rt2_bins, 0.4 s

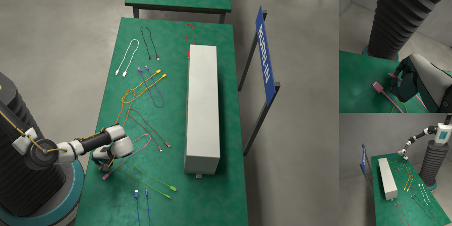R 185 -498 23, -14 -3 -99, -20 98 0, 0, tips 18 34 106, 19 54 108, 7 44 67, -10 40 59, -21 39 53. Base. Camera -148 -1092 1344, 47 33 -82, 62 -79 3

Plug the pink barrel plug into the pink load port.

0 157 119 129 127 128 71 255 128 128 128 128 128 128 128 129 126 128 128 127 128 129 127 128 128 128
